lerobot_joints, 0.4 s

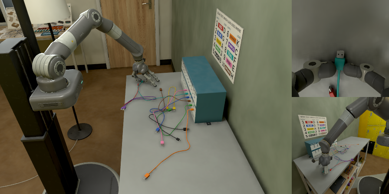R joints -66 66 -25 79 33 40 37, 494 530 9, 9 15 -98, 90 -43 2, 10, tips 0 -19 157, 30 117 163, 0 15 160, -30 116 164. Torso joints 890. Base. Camera 510 -1015 893, 0 83 -55, 100 -4 -5
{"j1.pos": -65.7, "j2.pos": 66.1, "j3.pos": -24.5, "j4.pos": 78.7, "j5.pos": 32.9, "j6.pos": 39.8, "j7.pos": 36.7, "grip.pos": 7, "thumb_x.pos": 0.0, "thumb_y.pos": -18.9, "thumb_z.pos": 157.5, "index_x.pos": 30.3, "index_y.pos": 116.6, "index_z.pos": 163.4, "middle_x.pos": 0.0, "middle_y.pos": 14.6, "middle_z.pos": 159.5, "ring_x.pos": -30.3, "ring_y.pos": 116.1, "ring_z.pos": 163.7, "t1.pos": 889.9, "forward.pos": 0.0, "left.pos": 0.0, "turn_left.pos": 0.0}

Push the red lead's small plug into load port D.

{"j1.pos": -66.0, "j2.pos": 63.8, "j3.pos": -24.0, "j4.pos": 80.8, "j5.pos": 31.8, "j6.pos": 39.8, "j7.pos": 34.6, "grip.pos": 0, "thumb_x.pos": 0.0, "thumb_y.pos": -14.9, "thumb_z.pos": 155.5, "index_x.pos": 30.3, "index_y.pos": 107.8, "index_z.pos": 169.3, "middle_x.pos": 0.0, "middle_y.pos": 9.5, "middle_z.pos": 157.6, "ring_x.pos": -30.3, "ring_y.pos": 108.7, "ring_z.pos": 169.0, "t1.pos": 889.8, "forward.pos": -0.1, "left.pos": 0.0, "turn_left.pos": 0.0}
